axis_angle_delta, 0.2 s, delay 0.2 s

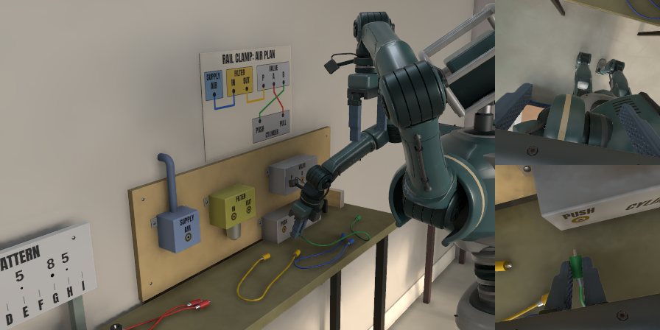R 557 -40 49, 39 0 -92, -1 -100 0, 14. L 200 208 455, 0 0 -100, 0 -100 0, 110. Base. Camera -279 1177 677, 62 -74 -27, -77 -64 -3

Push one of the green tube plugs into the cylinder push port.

right position: 0.0 0.0 0.1; gripper: 0.0
left position: 0.0 0.0 0.0
base: 0.0 0.0 0.0
